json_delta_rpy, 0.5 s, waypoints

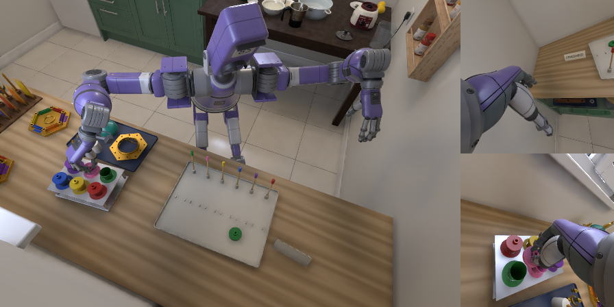R 381 -521 157, 0 0 -100, 48 -88 0, 6, tips 15 36 124, 24 56 125, 6 57 125, -10 44 55. L 413 440 301, 0 0 -100, -100 0 0, 96, tips 15 12 123, 21 -106 124, 4 -106 125, -13 -107 122. Base. Camera 904 -128 944, -55 13 -83, 15 99 5

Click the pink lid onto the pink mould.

{"right": {"position": {"x": -28.5, "y": -66.2, "z": -0.1}, "rotation": {"roll": -0.1, "pitch": 0.2, "yaw": -7.2}, "grip": 0.00, "thumb": {"thumb_x": 1.6, "thumb_y": 13.8, "thumb_z": -4.8}, "index": {"index_x": -1.1, "index_y": -7.4, "index_z": -1.9}, "middle": {"middle_x": 0.3, "middle_y": -6.3, "middle_z": -2.8}, "ring": {"ring_x": 0.0, "ring_y": 0.1, "ring_z": 0.0}}, "left": {"position": {"x": -0.1, "y": 0.0, "z": -0.4}}, "base": {"forward": 0.0, "left": 0.1, "turn_left": 0.0}}
